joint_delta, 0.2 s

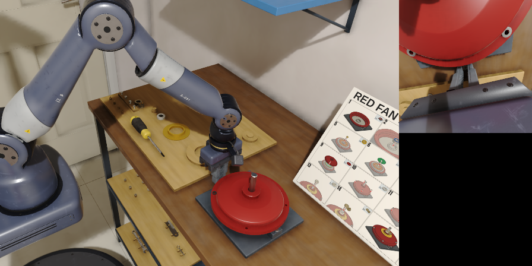R joints 25 48 80 0 52 60, 510 -213 12, 0 0 -100, -100 -9 0, 13. Torso joints 498. Base. Camera 52 -738 715, 46 63 -62, 82 -57 3

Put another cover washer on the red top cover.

R499501502499498500497 B500500500
